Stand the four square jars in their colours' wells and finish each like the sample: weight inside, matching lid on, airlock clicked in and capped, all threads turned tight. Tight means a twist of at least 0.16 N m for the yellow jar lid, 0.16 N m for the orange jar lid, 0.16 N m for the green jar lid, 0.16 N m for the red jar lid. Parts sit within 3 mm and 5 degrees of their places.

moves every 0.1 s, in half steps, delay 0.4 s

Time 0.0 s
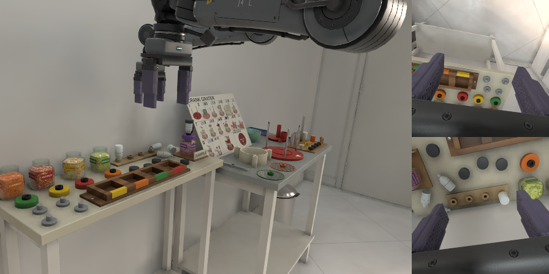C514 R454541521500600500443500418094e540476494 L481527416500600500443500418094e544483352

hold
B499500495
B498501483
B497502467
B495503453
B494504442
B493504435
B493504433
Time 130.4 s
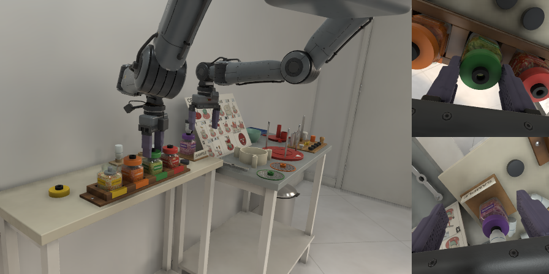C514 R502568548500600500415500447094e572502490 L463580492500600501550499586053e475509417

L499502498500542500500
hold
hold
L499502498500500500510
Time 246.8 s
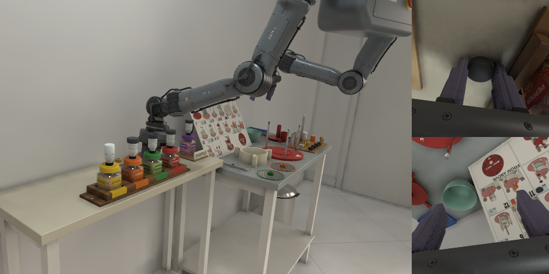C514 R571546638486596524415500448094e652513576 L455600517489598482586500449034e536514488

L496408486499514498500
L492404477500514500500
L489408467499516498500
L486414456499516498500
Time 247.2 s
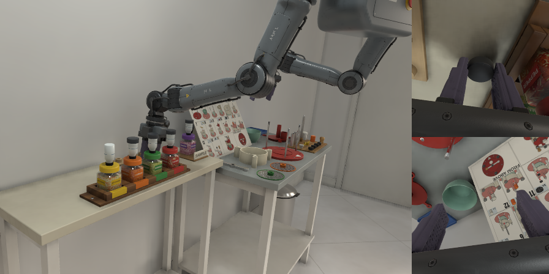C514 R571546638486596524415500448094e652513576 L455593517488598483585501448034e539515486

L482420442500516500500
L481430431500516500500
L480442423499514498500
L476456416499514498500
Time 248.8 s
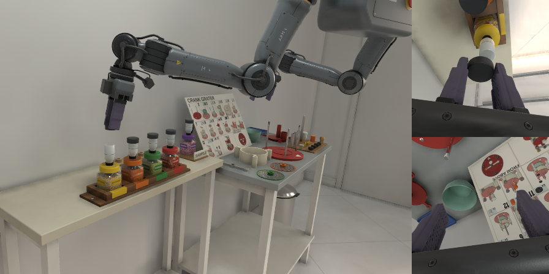C514 R571546638486596523415500448094e652513575 L438554459483598489552500415034e536513476

hold
hold
hold
L501502502
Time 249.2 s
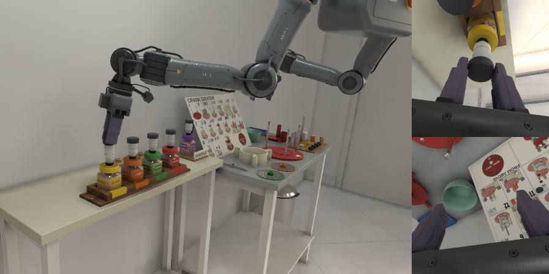C514 R571546638486596523415500448094e652513576 L438561457481598490549500413034e537513475

L501504502
L502506499e498498492
L500510500
L499510498
L500512500
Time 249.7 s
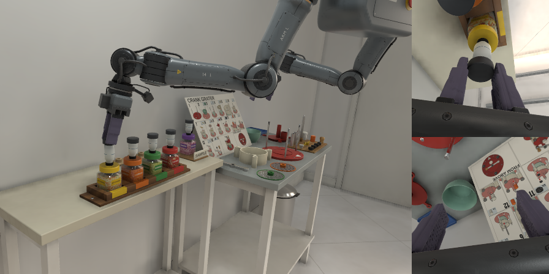C514 R571546638486596524415500448094e652513576 L438562457481598490549500413034e537513475

L500510500
L500506500
hold
hold
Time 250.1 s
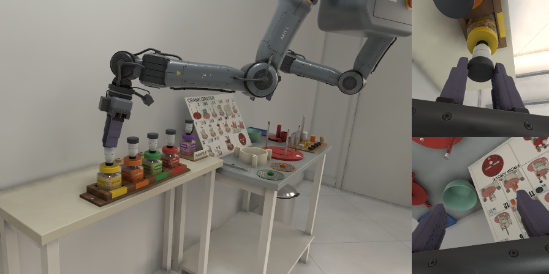C514 R571546638486596524415500448094e652513576 L438564457481598490549500413034e537513473

L500502500500500500510
hold
hold
hold
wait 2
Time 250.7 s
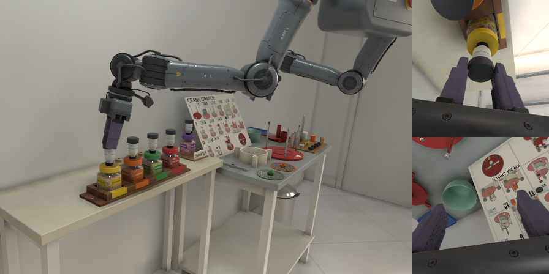C514 R571546638486596524415500448094e652513576 L438565457481598490549500413034e537513473

L503494501
L504484503
L504462503499500507500
L501432502494500520500
L498418501493500528500
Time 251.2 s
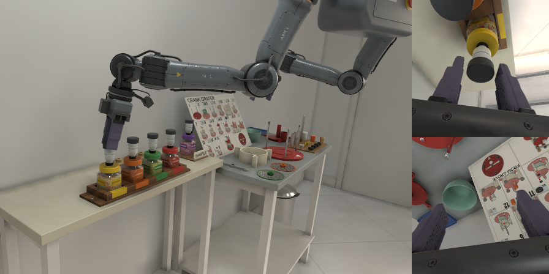C514 R571546638486596524415500448094e652513576 L438565457481598490549500413044e537513473

L496418502494500529500
L496438500496500524500
L497474499
L497496499499500503500
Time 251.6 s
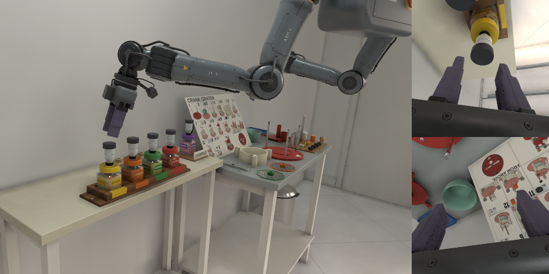C514 R571546638486596524415500448094e652513576 L439554458471595487549503413044e541514474

hold
hold
hold
hold
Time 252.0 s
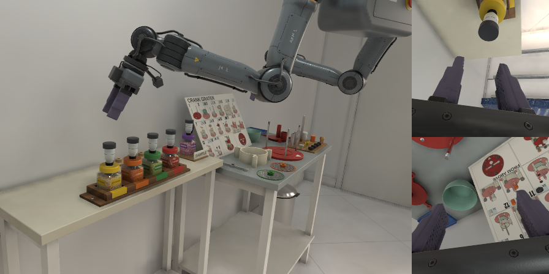C514 R571546638486596523415500448094e652513576 L438543458459590485548507413044e547516473

hold
hold
hold
hold
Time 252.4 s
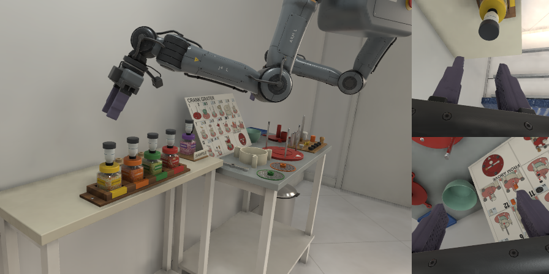C514 R571546638486596524415500448094e652513576 L438543458459590484548507413044e547516473

hold
hold
hold
hold
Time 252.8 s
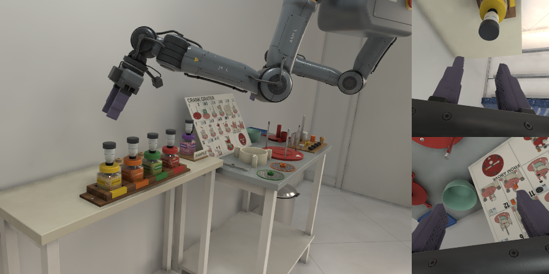C514 R571546638486596524415500448094e652513576 L438543458459590484548507413044e547516473

done
